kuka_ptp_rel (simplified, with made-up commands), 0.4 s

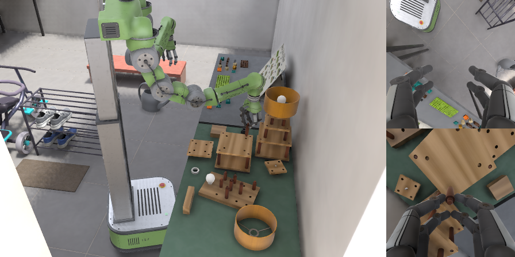R joints -3 23 29 55 130 135 11, 604 -167 210, 0 0 -100, -53 85 0, 14, tips 18 -15 146, 18 14 146, -18 8 144, -18 -8 144. L joints 62 -19 72 64 109 160 -21, 266 541 265, 0 0 -100, -37 93 0, 69, tips 18 43 147, 18 -43 147, -18 -43 146, -18 43 147. Torso joints 776. Base. Camera 48 -1525 1228, 15 79 -59, 98 -18 1

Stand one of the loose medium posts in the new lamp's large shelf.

R: PTP_REL {A1 -0.02, A2 0.53, A3 -2.89, A4 0.05, A5 2.71, A6 -4.05, A7 2.73}
R: GRIP(0.0)
R: SET_index({index_x 0.0, index_y 1.8, index_z 0.9})
R: SET_middle({middle_x 0.0, middle_y 0.8, middle_z 1.1})
R: SET_ring({ring_x 0.0, ring_y -0.9, ring_z 1.0})
L: PTP_REL {A1 0.05, A2 0.01, A3 -0.02, A4 0.00, A5 0.03, A6 -0.01, A7 -0.02}
L: GRIP(69.8)
